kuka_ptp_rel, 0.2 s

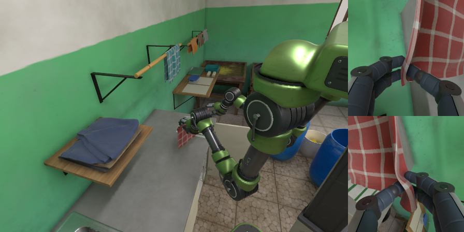R joints -12 8 111 6 -98 -2, 635 -78 1188, 83 29 -47, 47 6 88, 0, tips 0 -6 146, 12 6 148, -12 6 147. L joints -11 2 119 0 -98 11, 605 132 1189, 89 -6 -46, -46 -7 -89, 0, tips 0 6 142, 12 -9 145, -12 -9 145. Torso joints 843. Base. Camera -87 647 1838, 69 -46 -56, -58 -81 -5

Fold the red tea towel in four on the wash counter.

R: PTP_REL {A1 -0.63, A2 -0.50, A3 0.52, A4 -1.27, A5 0.12, A6 3.20}
R: GRIP(0.2)
L: PTP_REL {A1 0.99, A2 1.13, A3 -1.70, A4 1.59, A5 0.58, A6 -3.20}
